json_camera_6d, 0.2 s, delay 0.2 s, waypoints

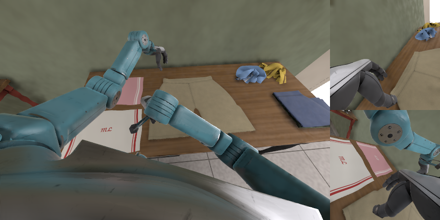R -66 21 487, 1 53 85, -42 -77 48, 55, tips 15 12 124, 21 82 125, 4 82 125. L -11 -276 673, 25 57 78, -39 80 -45, 55, tips 15 -12 124, 21 -82 125, 4 -82 125. Base. Head 15 58. Camera 1422, 0 -53 -85
{"right": {"position": [-0.066, 0.021, 0.487], "rotation": [-0.907, 0.360, -0.217, -0.421, -0.770, 0.479], "gripper": 0.055, "thumb": [0.015, 0.012, 0.124], "index": [0.021, 0.082, 0.125], "middle": [0.004, 0.082, 0.125]}, "left": {"position": [-0.011, -0.276, 0.673], "rotation": [0.883, 0.196, -0.426, -0.395, 0.801, -0.450], "gripper": 0.055, "thumb": [0.015, -0.012, 0.124], "index": [0.021, -0.082, 0.125], "middle": [0.004, -0.082, 0.125]}, "base": [0.000, 0.000, 0.000], "head": [0.262, 1.013]}

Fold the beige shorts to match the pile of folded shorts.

{"right": {"position": [-0.066, 0.044, 0.526], "rotation": [-0.910, 0.353, -0.216, -0.414, -0.773, 0.482], "gripper": 0.056, "thumb": [0.015, 0.012, 0.124], "index": [0.021, 0.082, 0.125], "middle": [0.004, 0.082, 0.125]}, "left": {"position": [-0.011, -0.252, 0.714], "rotation": [0.883, 0.195, -0.426, -0.395, 0.800, -0.452], "gripper": 0.055, "thumb": [0.015, -0.012, 0.124], "index": [0.021, -0.082, 0.125], "middle": [0.004, -0.082, 0.125]}, "base": [0.000, 0.000, 0.000], "head": [0.256, 1.010]}
